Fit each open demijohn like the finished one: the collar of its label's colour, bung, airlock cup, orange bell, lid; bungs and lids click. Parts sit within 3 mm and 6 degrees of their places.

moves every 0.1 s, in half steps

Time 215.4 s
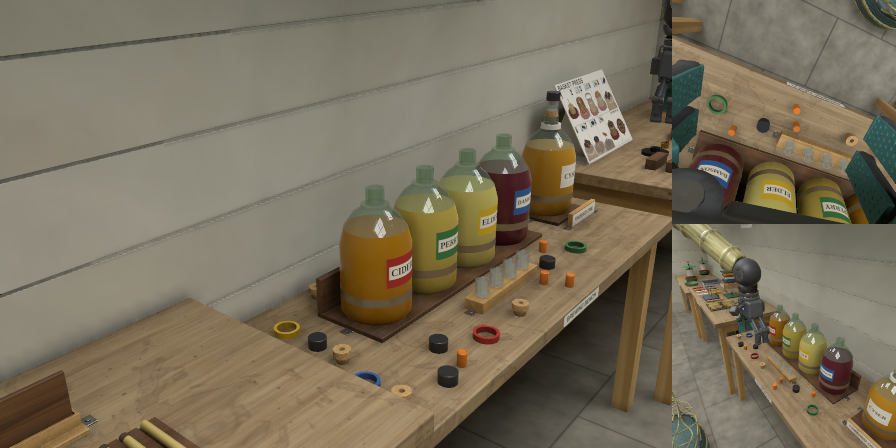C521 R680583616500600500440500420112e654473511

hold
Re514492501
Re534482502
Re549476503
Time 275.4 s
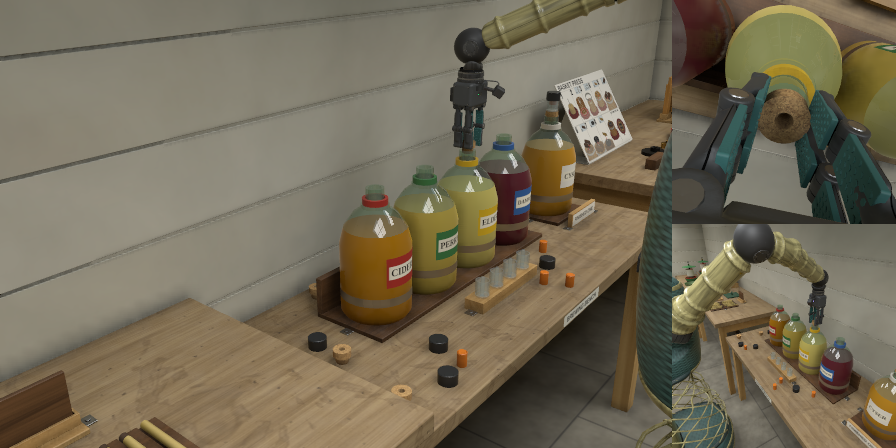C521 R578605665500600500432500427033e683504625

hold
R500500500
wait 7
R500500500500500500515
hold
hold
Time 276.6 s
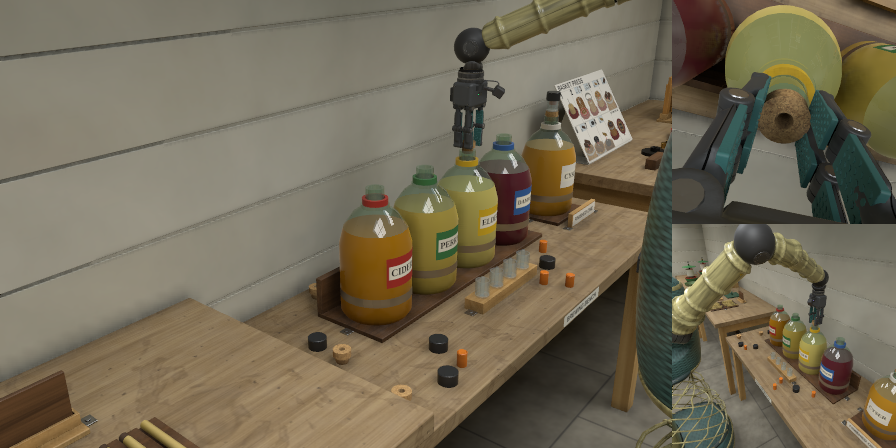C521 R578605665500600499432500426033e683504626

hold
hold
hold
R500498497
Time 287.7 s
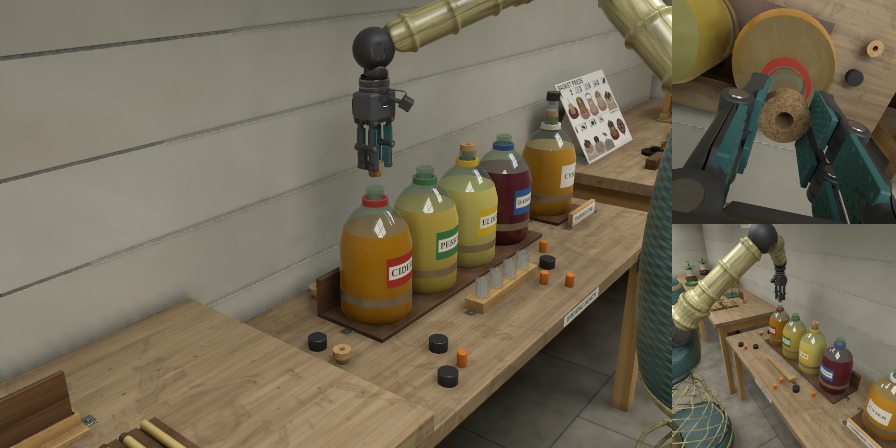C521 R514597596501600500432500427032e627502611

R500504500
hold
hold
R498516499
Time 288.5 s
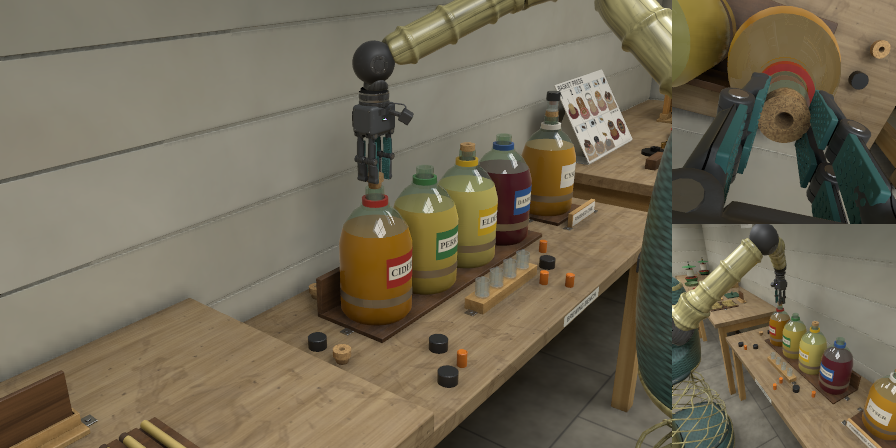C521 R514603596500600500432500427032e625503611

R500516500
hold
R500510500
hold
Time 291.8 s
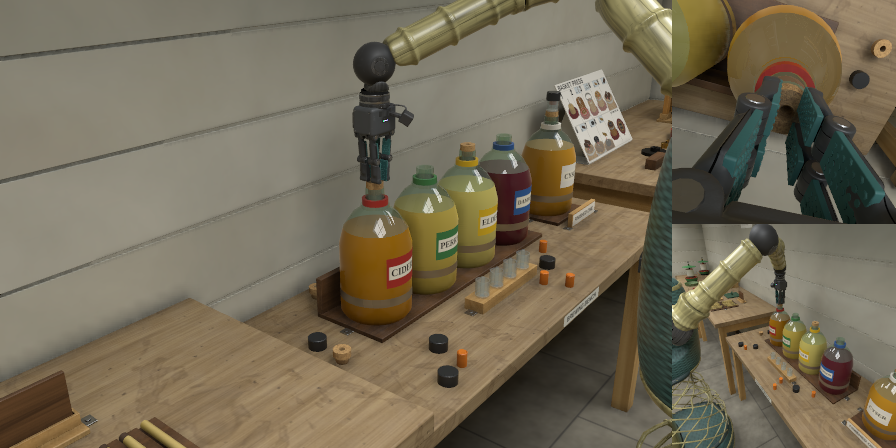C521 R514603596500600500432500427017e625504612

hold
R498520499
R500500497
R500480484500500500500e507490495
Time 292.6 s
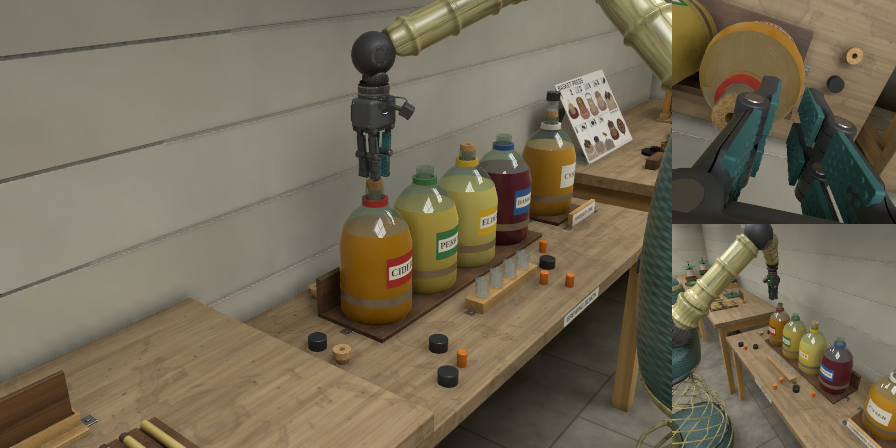C521 R512598580500600501432501427025e623499605

R475552409e446504465
R473574421e438516469
R472586432e434524474
R473594443e434530477
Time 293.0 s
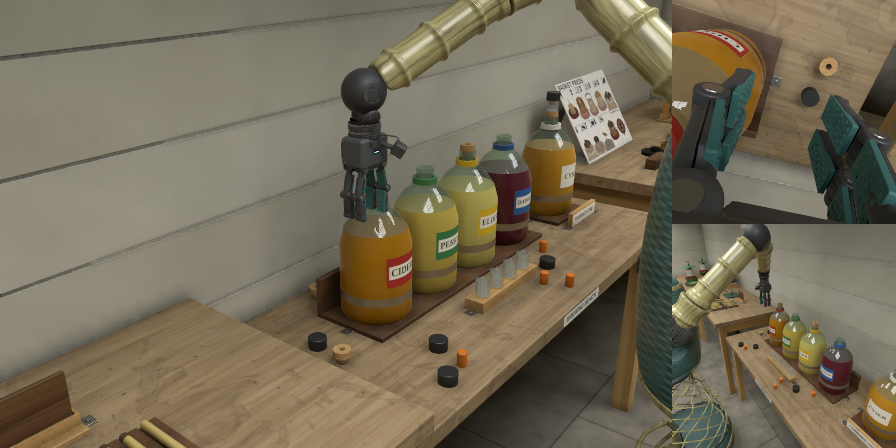C521 R506614563501600501432501427055e610502598

R473598451e433536478
R473602456e435544479
R474604462e435548479
R475606467e436552478
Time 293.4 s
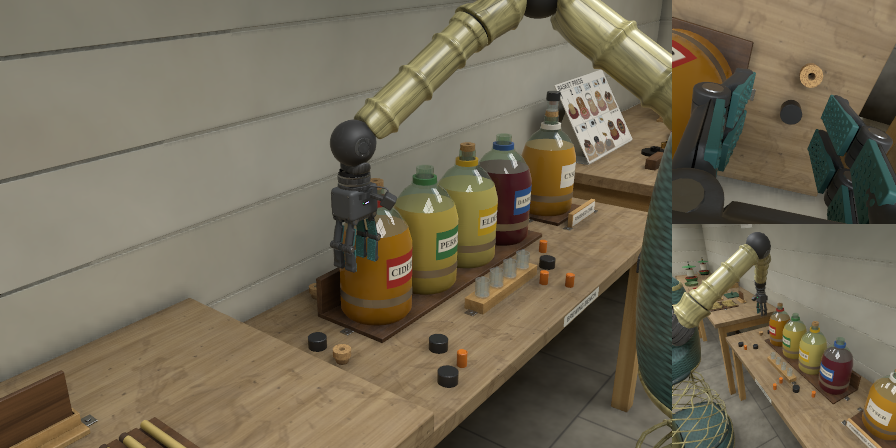C521 R501637554501600500432501427055e595511593

R474606472e438554479
R474606475e439558480
R476606479e442562480
R478598483e449560481
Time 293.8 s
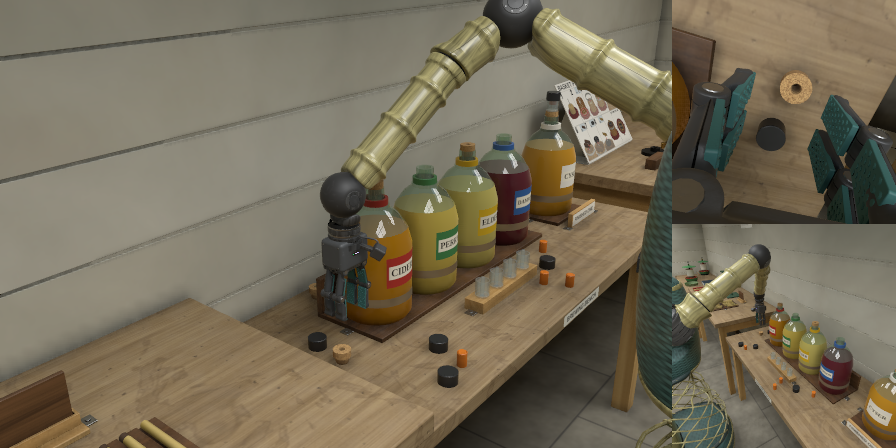C521 R495660549501600500432501427055e581524588

R481582488e460552484
R488560493
R492540497
R496518499
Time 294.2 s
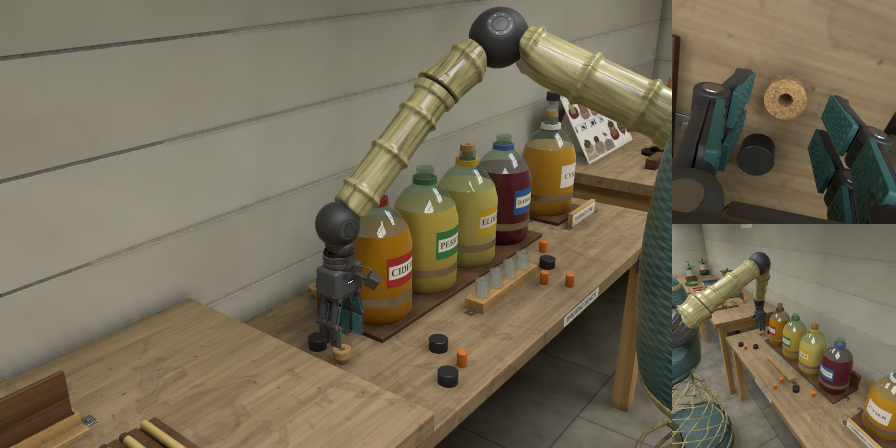C521 R493672547501600500432501427055e574533585

hold
hold
hold
R501512498
R501526498
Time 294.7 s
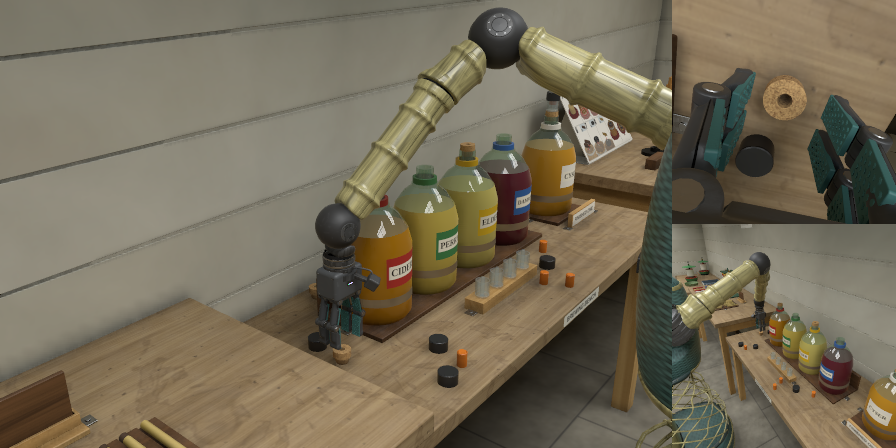C521 R492673547500600500432501427055e573534585

R498534499
R498530499
R500524500e493518505
R502518501
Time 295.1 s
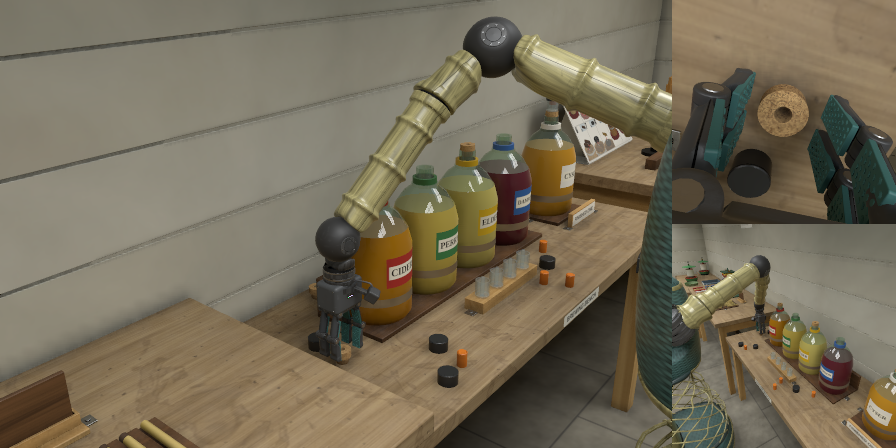C521 R492679547501600500432501427055e571538584

R500512500
hold
hold
R502498501500500500471
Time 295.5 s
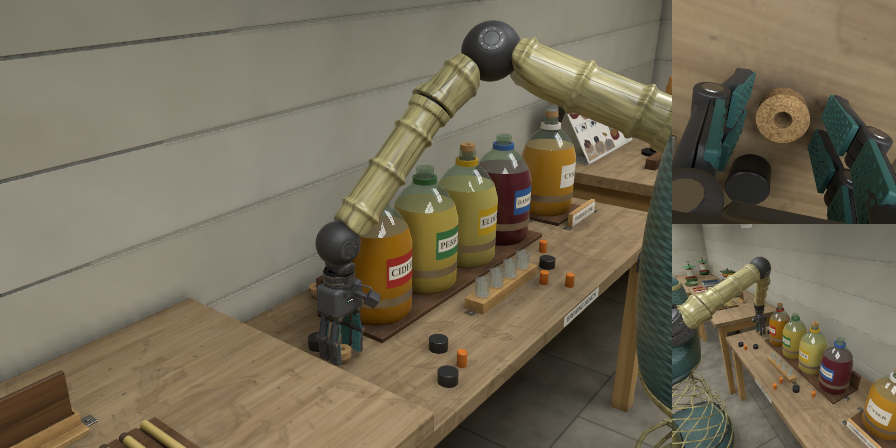C521 R492681547500600500432501427055e570540584

hold
hold
hold
hold
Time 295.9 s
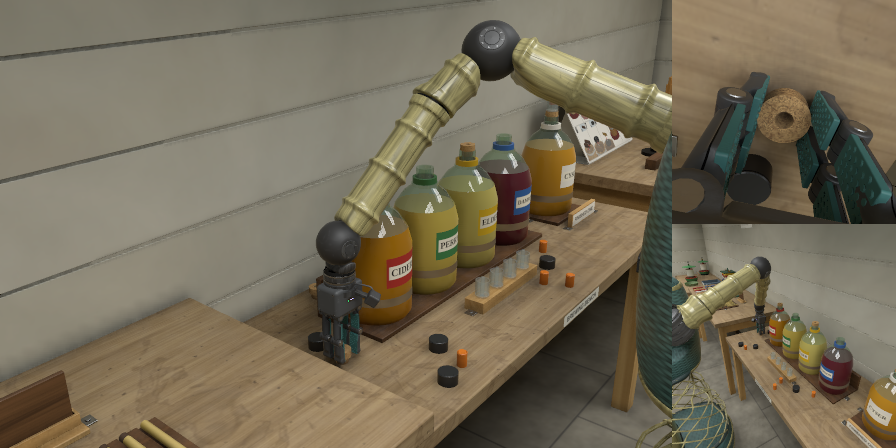C521 R492681547501600500432501427034e570539584

hold
R500478500
R503454500
R509426502
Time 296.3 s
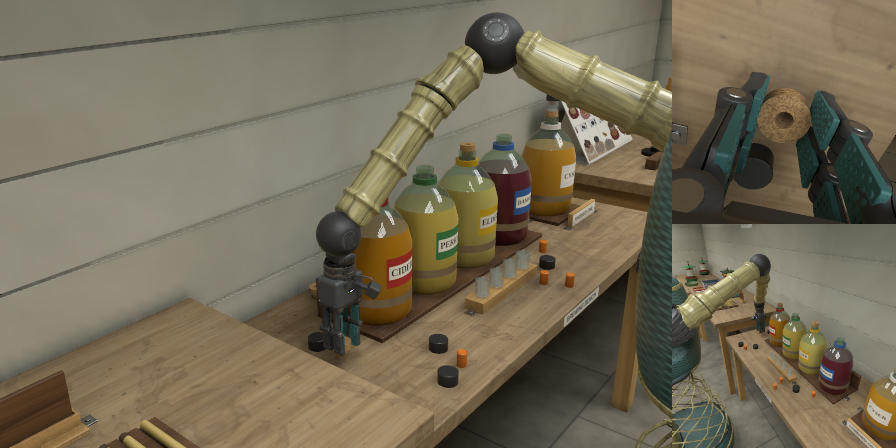C521 R493674547500600500432500427034e572536584

R518408506e542442518
R527398511e554434525
R536398518e561430525
R544398522e567430527
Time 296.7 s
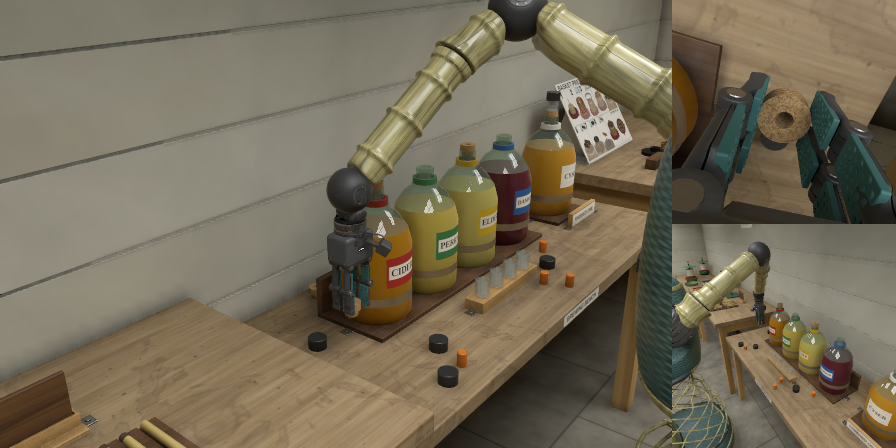C521 R499652550500600500432500427034e583521588

R547402527e571438530
R549406531e575442531
R552410538e579446532
R552414544e584450533
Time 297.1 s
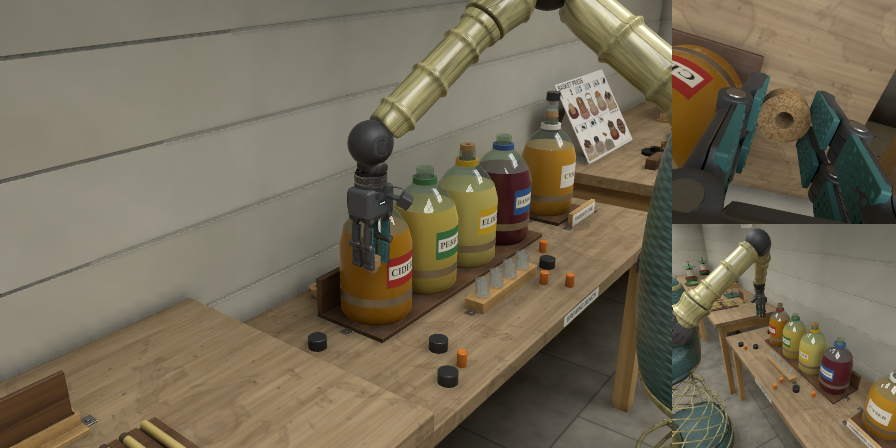C521 R510632557500600500432500427034e600508595

R556416549e587456535
R558420553e588460536
R556424559e588466536
R555428566e590474537
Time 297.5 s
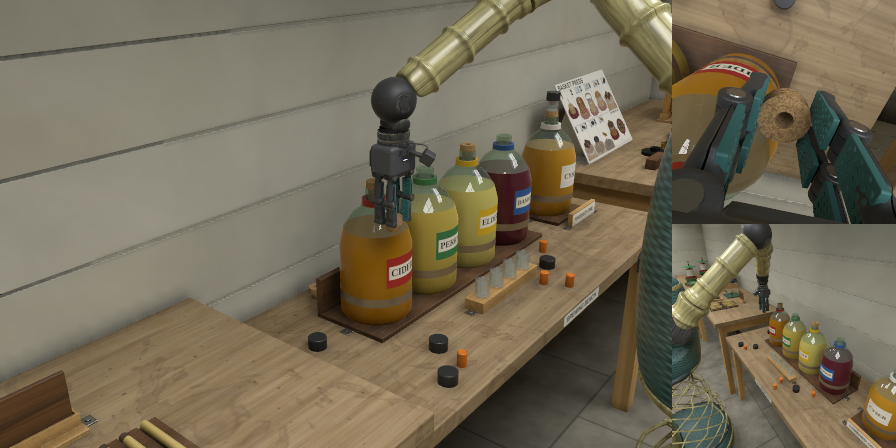C521 R522615569500600500432500427034e619499602

R556432572e591480536
R554438578e588488536
R551444583e586494537
R549450589e581500536
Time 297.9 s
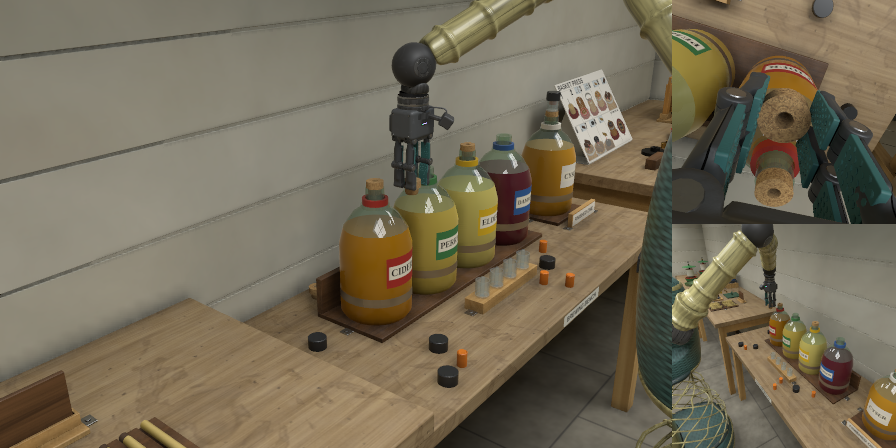C521 R534602586500600500432500427034e639496611

R546458594e577506535
R542466599e568512533
R535474604e561516532
R530482607e551520532
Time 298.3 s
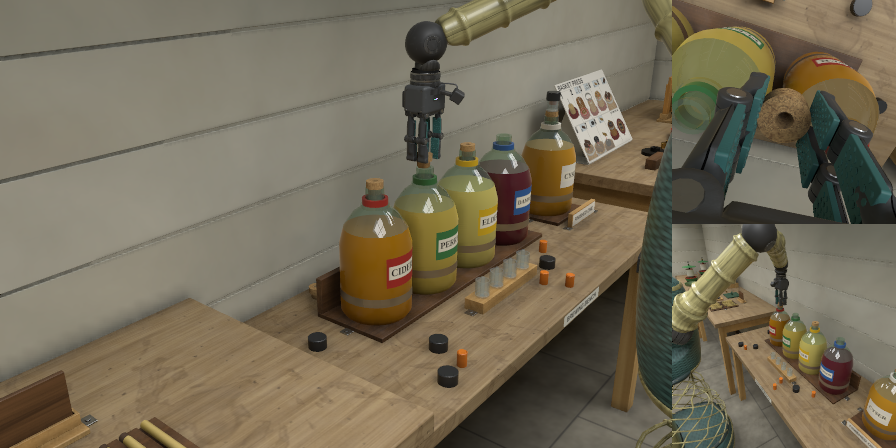C521 R542595608500600500432500427034e654498618

R526492607e542524530
R519502599e529526528
R513510584e517524524
R506512558
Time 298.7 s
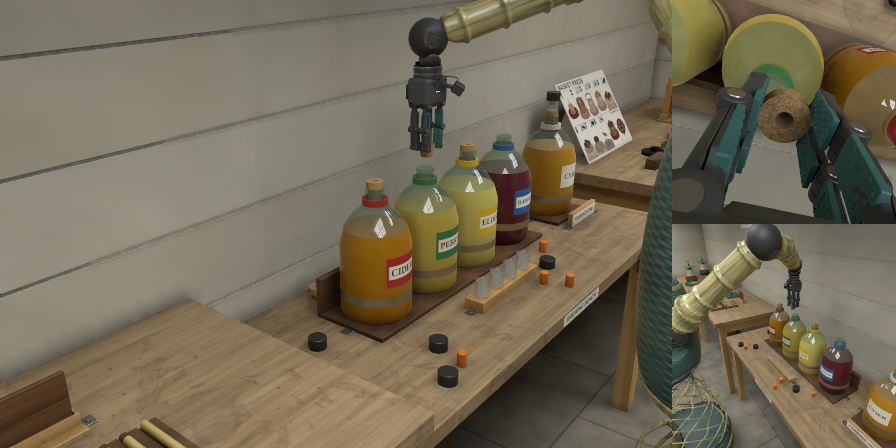C521 R546595627500600499432500427034e661504625

R501512534
R500508516
hold
hold
hold
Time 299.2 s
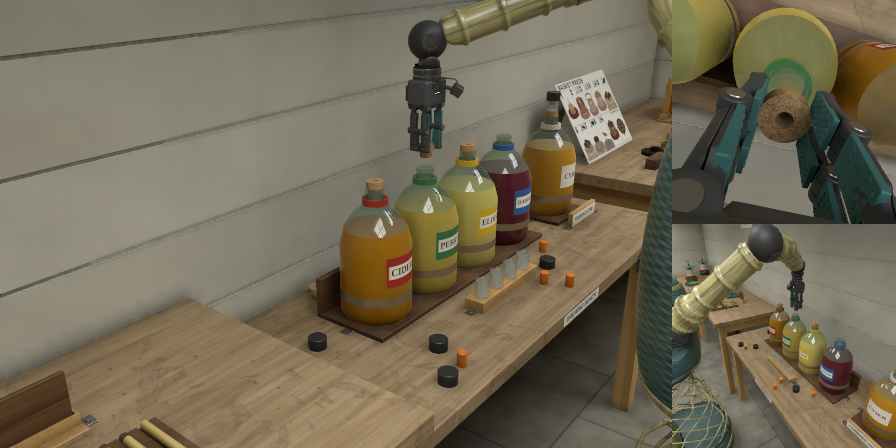C521 R546597630501600500432500427034e661505626

hold
R498500499
R498500496
hold
hold
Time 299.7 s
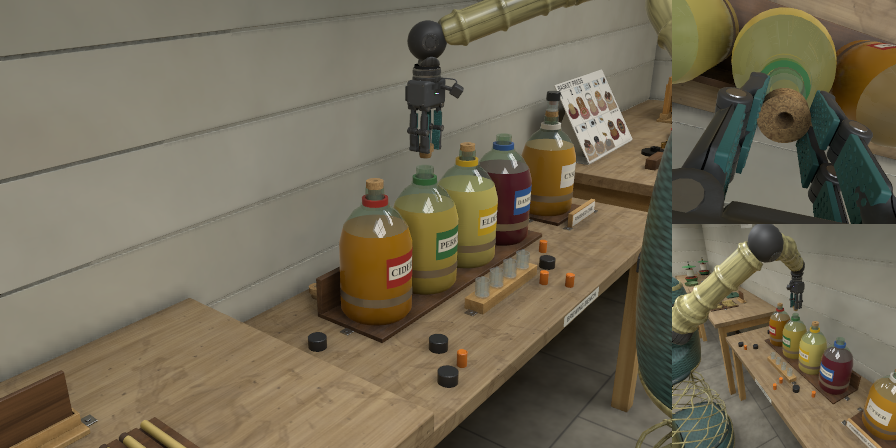C521 R546597630501600500432500427034e661505626

hold
R500516500
R498532499
R498532499
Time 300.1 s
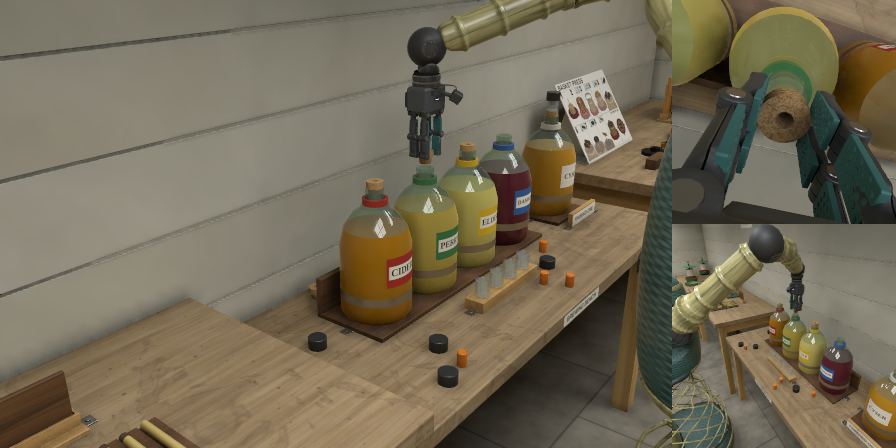C521 R546601630501600500432500427034e660506626

R498522499
R500518497e499510507
R500516497
R500510500
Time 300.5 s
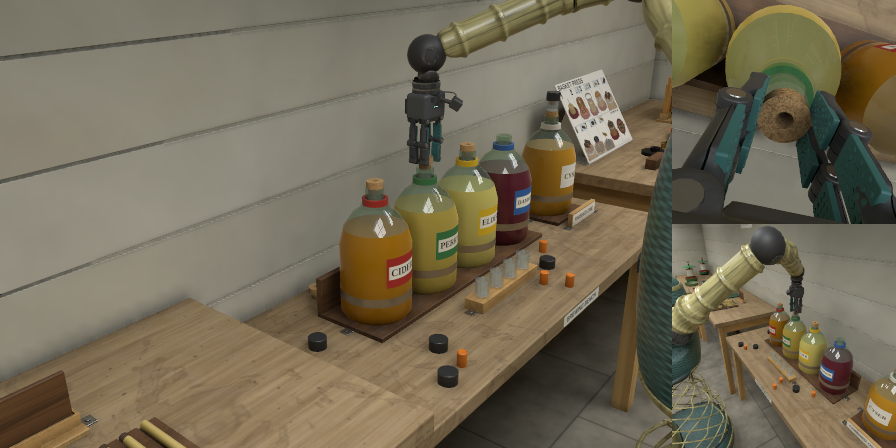C521 R546604630500600500432501427034e659508627

R500508500
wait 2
R498504499
R498500499500500500513
hold
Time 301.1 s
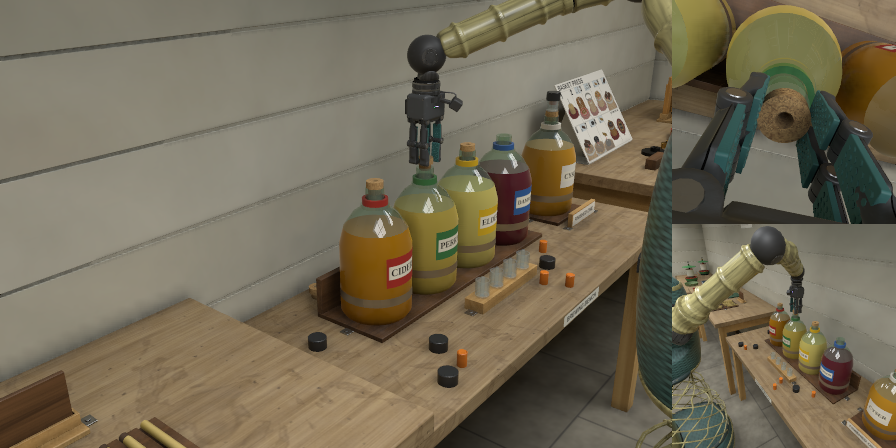C521 R546604630501600500432501427038e659508627

hold
hold
R501498498
R501488498
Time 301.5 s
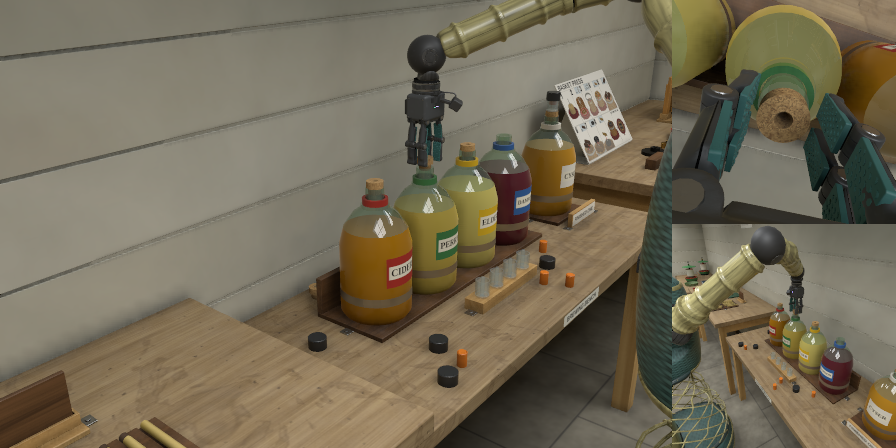C521 R546604630501600500432501427048e659507627

R501478498
R500478497
R500484497
hold
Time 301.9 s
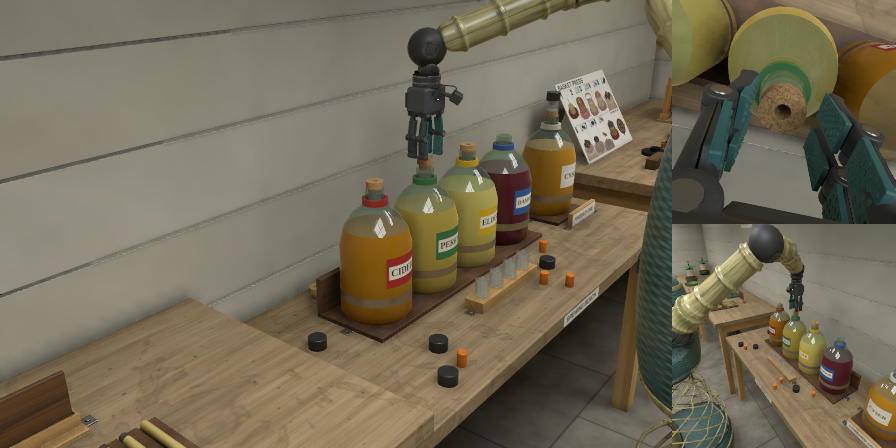C521 R546600630500600500432500427047e660506626

R500496500
R500498500500500500469
hold
hold
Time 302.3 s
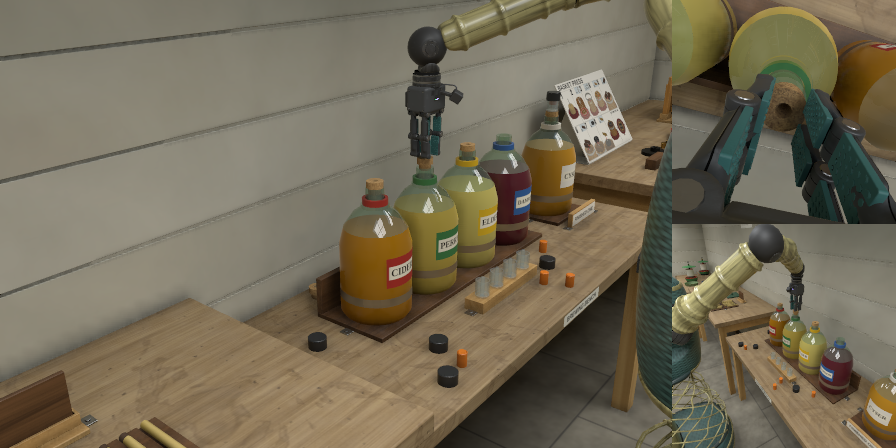C521 R546600630500600500432500427016e660506626

hold
R500502500
R500508500
R498514499
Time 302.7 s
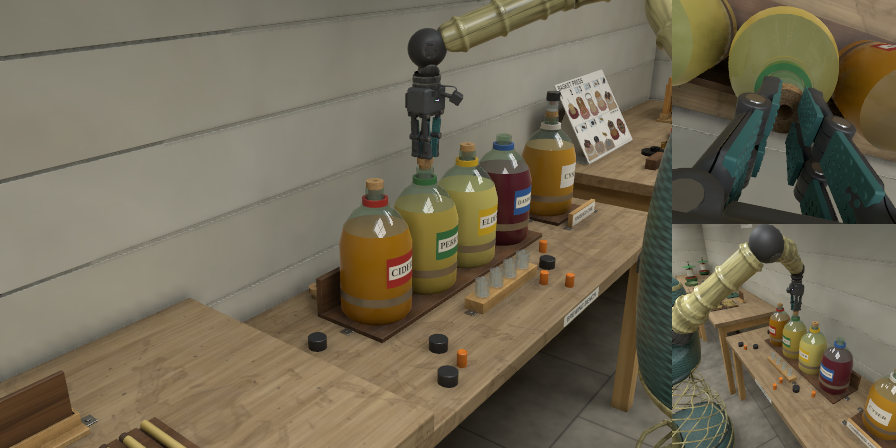C521 R546601630500600500432500427017e660506626

R498518499
R498522499e498512509
R498526499
R500532500
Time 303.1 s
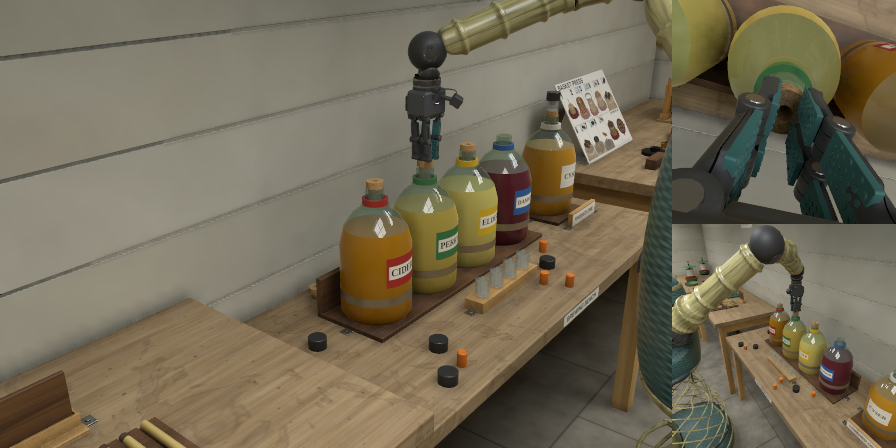C521 R546602630500600501432501427017e660507627

R498538499
R497542500
hold
hold
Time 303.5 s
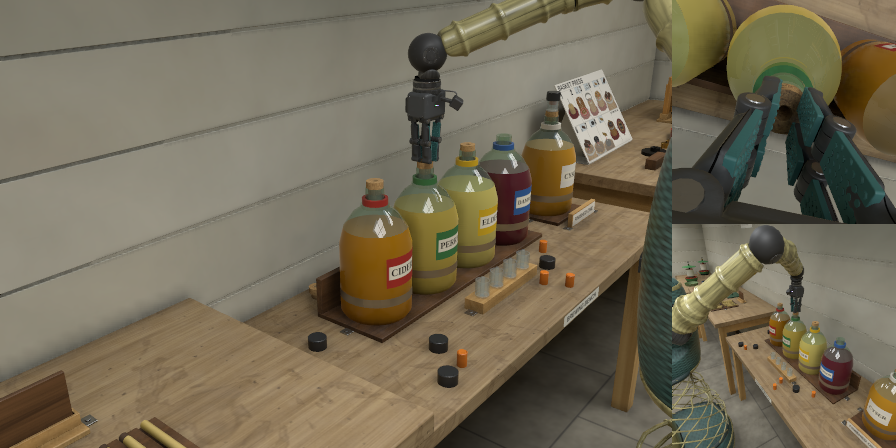C521 R546603630500600501432501427017e659507627

R500520500
R498500499
R485482496499502502500
R468466493499508502500e479492491
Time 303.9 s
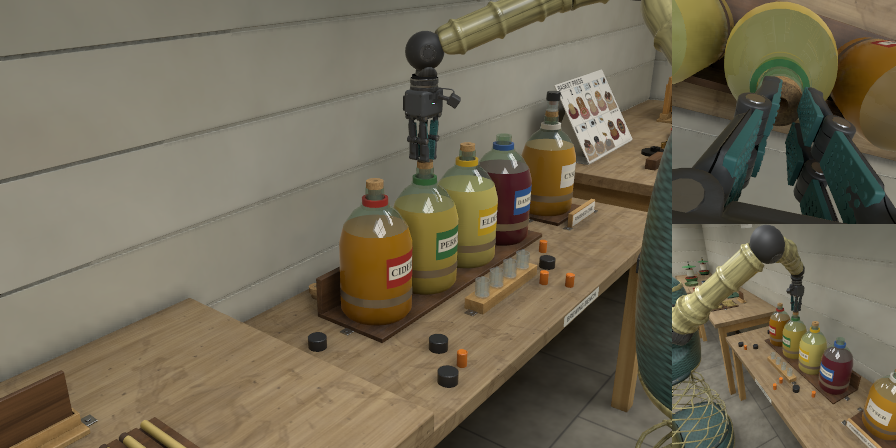C521 R544601630500600500431500428016e659506626

R441468487500518500500e448488482
R417484486500530500538e418488471
R403504485500536500500e402496469
R403518485500536500500e399506469
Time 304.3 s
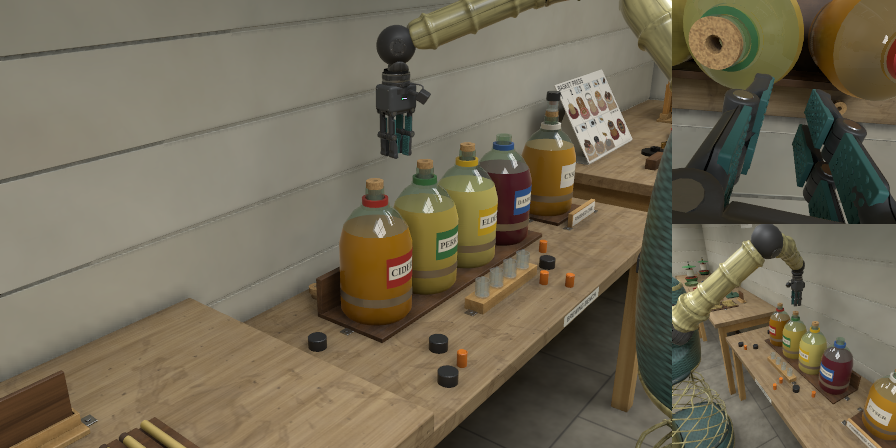C521 R526599627501600500417500445040e643505621

R407534486500536500500e401514471
R411544487502538501500e405522472
R414554486502538501500
R419560487500538503500
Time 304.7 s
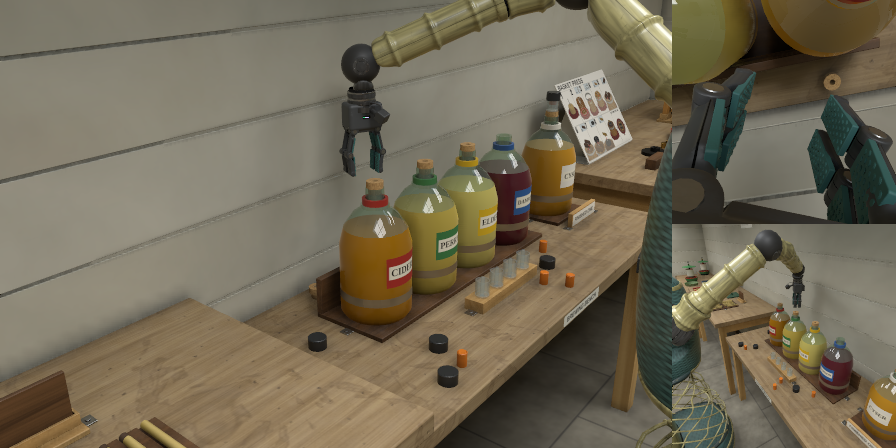C521 R507609624501600500405501470055e621509614

R425566489500536503500
R429570490502536501500
R432574490500538500500e423548478
R436576488500538503500e428554482
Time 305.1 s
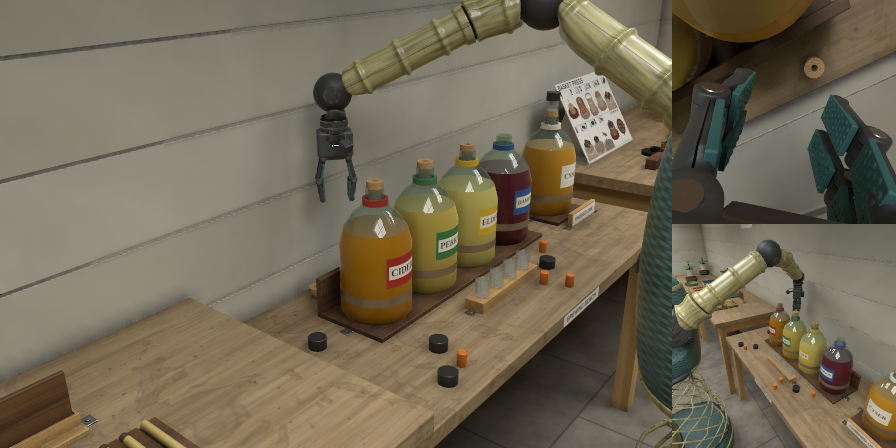C521 R491624621501600499400501498054e603518608

R441580492502536501500e432556480
R448580492502534501500
R457572494500526503500
R470560497500518503500
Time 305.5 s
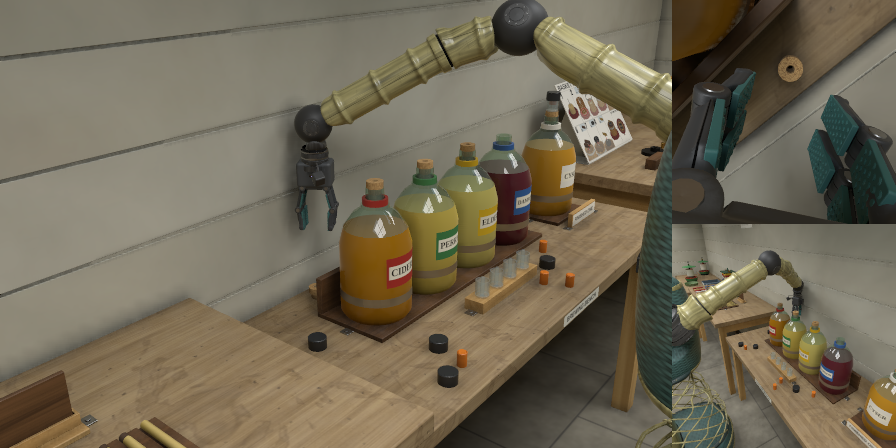C521 R481640620501600500402501520054e589530604

R484552498
R496554499
R500572500500500500500e484542508
R500590500e480554510
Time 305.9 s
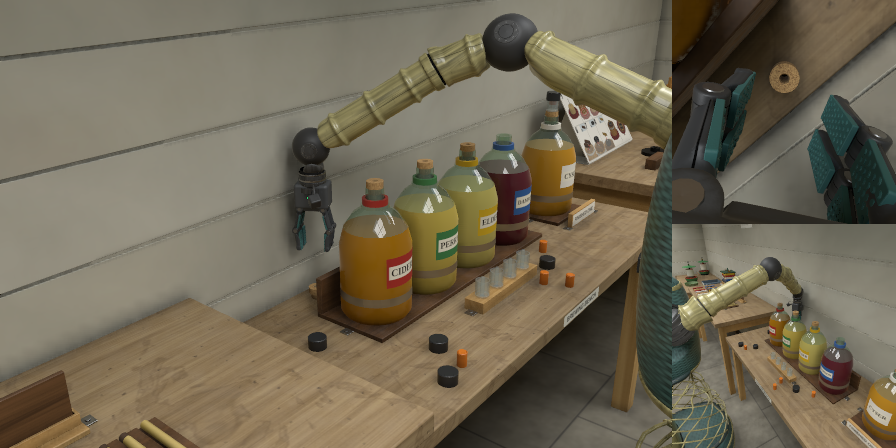C521 R479655620500600499403500522054e584538604

R500592500e479552507
R500578500e482544504
R501554498e488534503
R501538498e492522501
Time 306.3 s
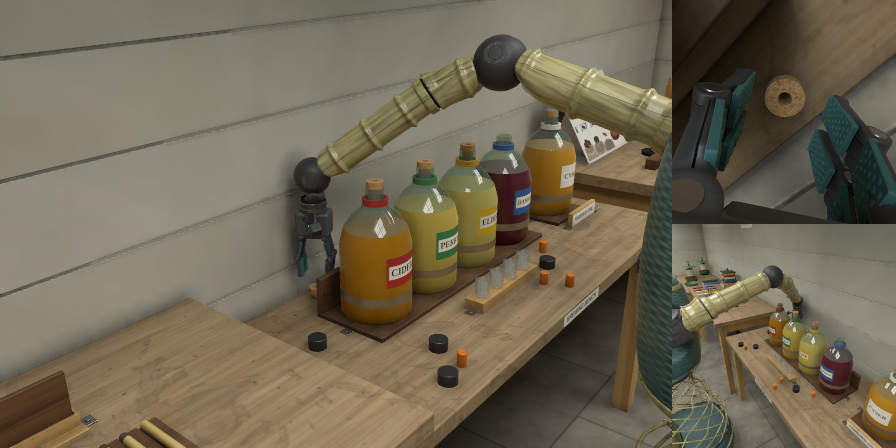C521 R479670620500600499403500522055e580548605

R500518500e497510500
Re499504502
hold
hold
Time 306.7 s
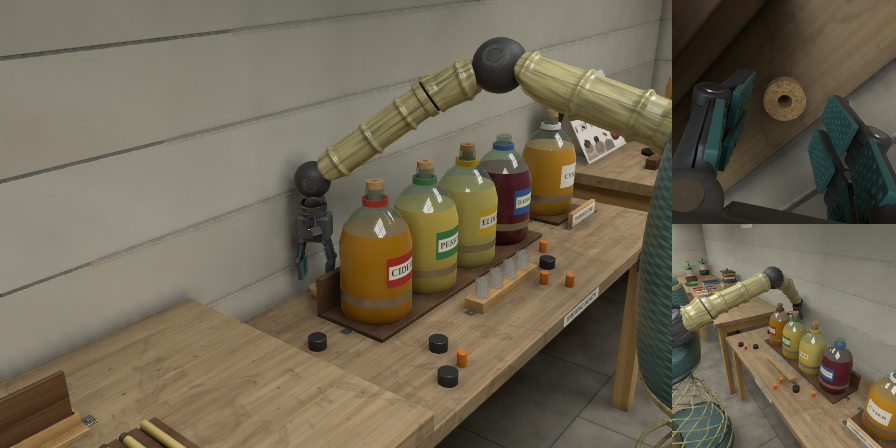C521 R479671620500600500403500522054e580550605

R500500500
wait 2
R502498501
hold
R500500500
hold
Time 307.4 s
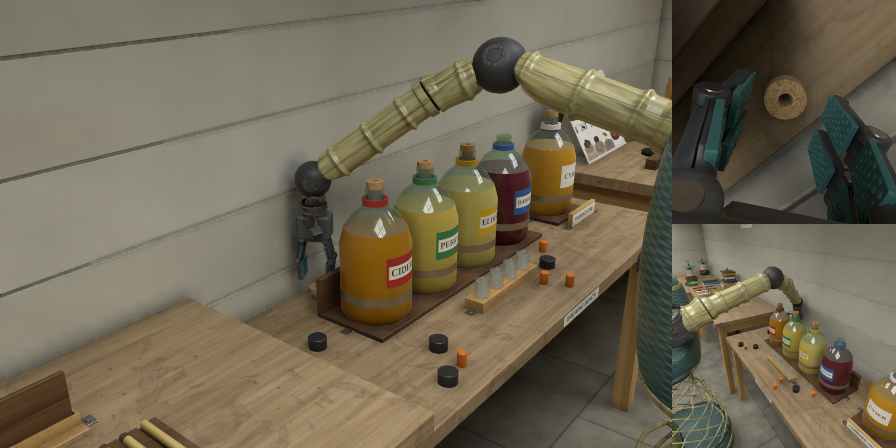C521 R479671620500600499403500522054e580550605

hold
R500514500
R497528500
R497534500
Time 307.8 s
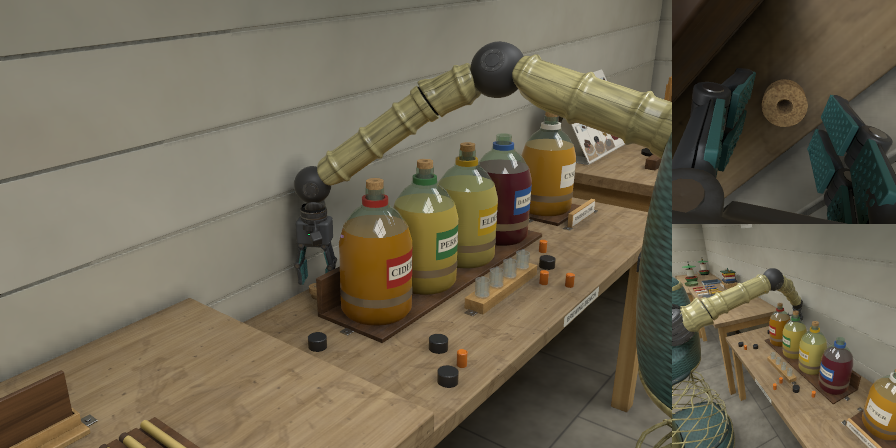C521 R479675620500600499403500522054e579552605

R499530502
R500526500
R500522500
hold
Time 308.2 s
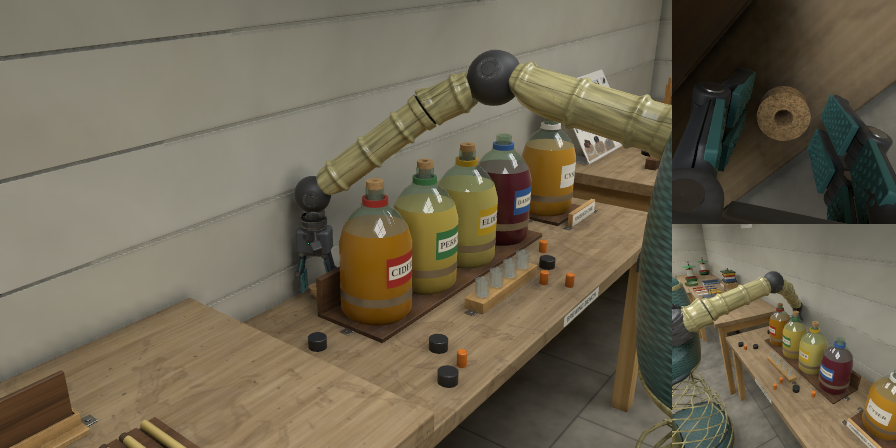C521 R479681620500600499403500522055e578556604

R501502498
R501498498500500500471
hold
R498500499
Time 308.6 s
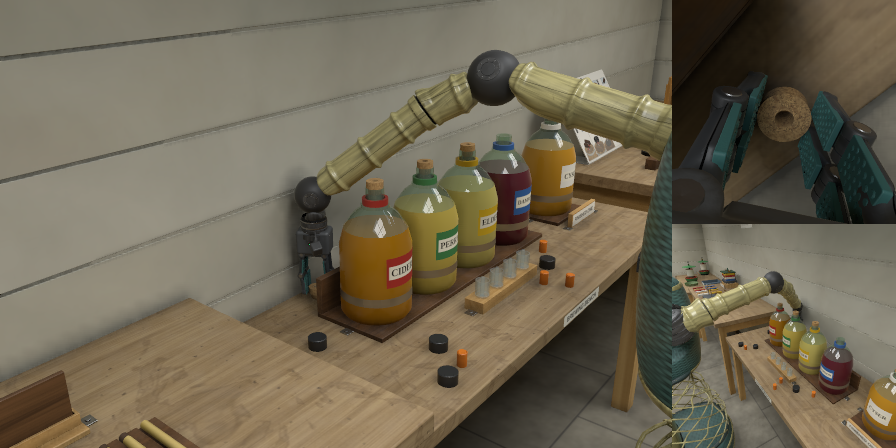C521 R479681620500600499403500522034e578556604

hold
hold
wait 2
R500500500500500500490
hold
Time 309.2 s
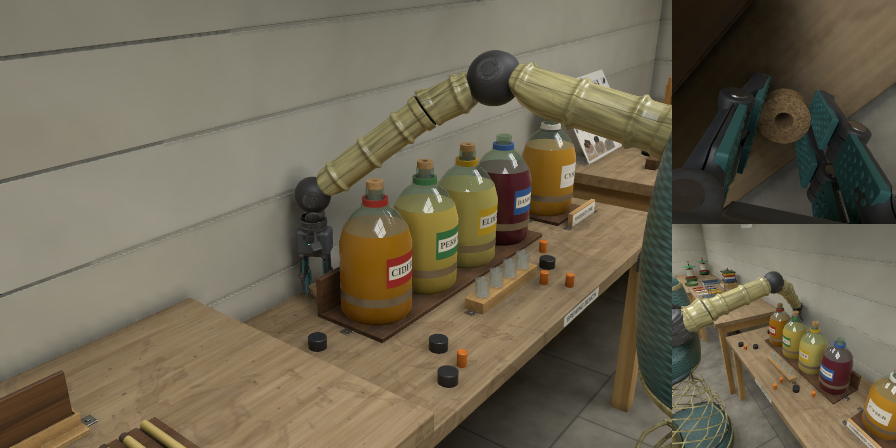C521 R479681620500600499403500522033e578556604

hold
hold
hold
R500480500
R500456500e512472501
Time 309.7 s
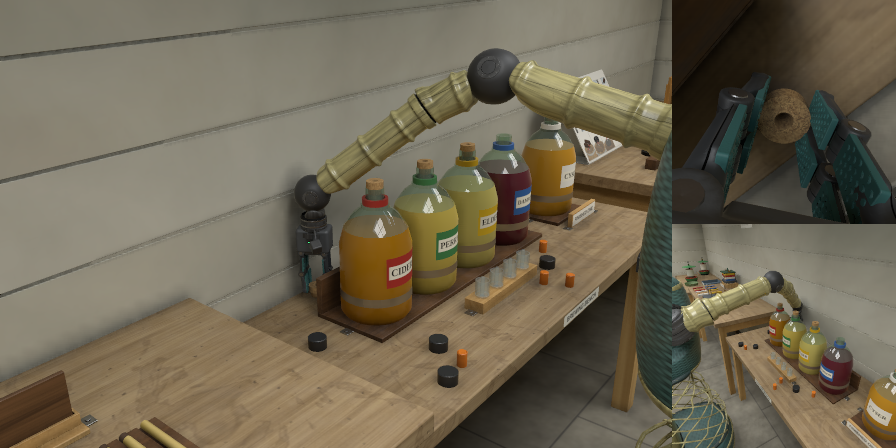C521 R479678620500600499403500522033e578555604

R500426500e519456502
R501410498e521446499
R500402500e522442497
R501408498e521448496
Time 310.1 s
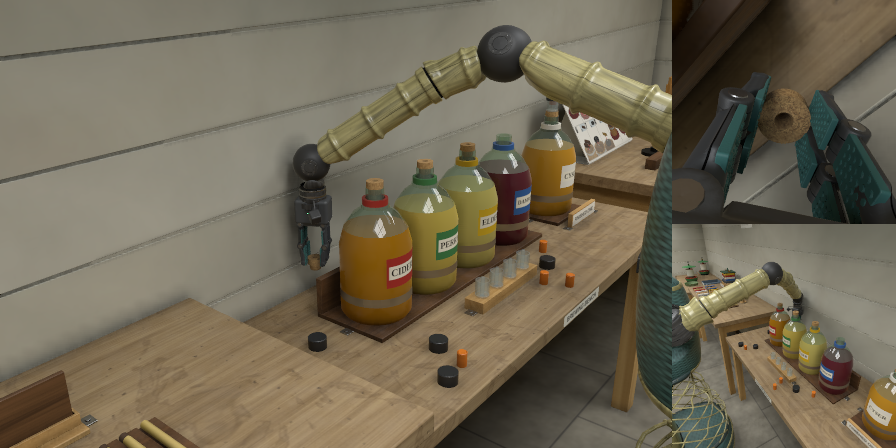C521 R479659620500600500403500522033e582544604

R500428500e517462498
R503444502
R517450511500498500500
R535446520500496500500
